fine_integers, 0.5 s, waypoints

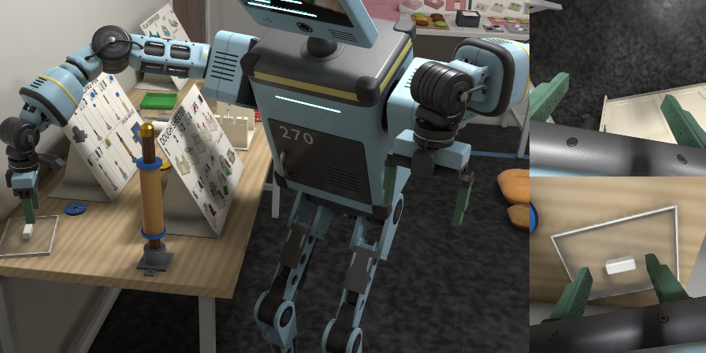R 536 -552 75, 0 1 -100, 75 67 0, 64. L 462 388 363, 0 0 -100, 0 100 0, 110. Base. Camera 1392 655 887, -76 -47 -45, -54 84 3
53574,-55217,7537,-12817,-28606,-103,6385,46187,38827,36340,-19,31408,-4,11000,0,0,0

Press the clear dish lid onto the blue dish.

54456,-56252,5788,-12940,-28574,-112,6385,46150,38847,36364,-7,31411,-2,11000,-34,-16,0
